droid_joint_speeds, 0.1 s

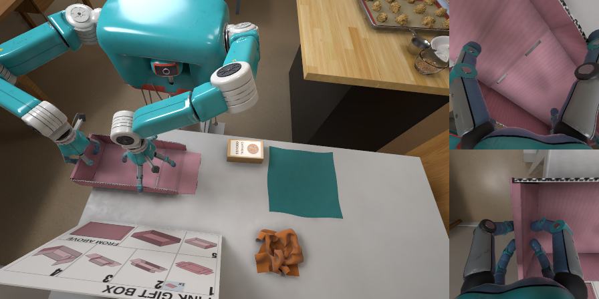R joints 80 57 -63 108 89 -93 21, 460 -204 802, 1 0 -100, 68 73 1, 34, tips 0 -24 121, 23 0 120, 0 23 121, -23 0 120. L joints 115 28 -99 88 -68 70 78, 456 9 806, 0 1 -100, 100 4 0, 126, tips 0 99 105, 82 0 116, 0 -98 107, -83 0 116. Torso joints 279. Base. Camera 726 267 1488, -47 -1 -88, -13 99 5

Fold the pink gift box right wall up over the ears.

[-0.01, 0.03, 0.01, 0.01, 0.00, 0.01, -0.02, 0.86, 0.000, 0.044, -0.025, -0.077, 0.000, -0.038, 0.000, -0.077, -0.037, 0.071, 0.000, -0.032, 0.00, 0.00, 0.00, 0.00, 0.00, 0.00, 0.00, 0.00, 0.000, 0.000, 0.000, 0.000, 0.000, 0.000, 0.000, 0.000, 0.000, 0.000, 0.000, 0.000, 0.000, 0.000, 0.000, 0.00]
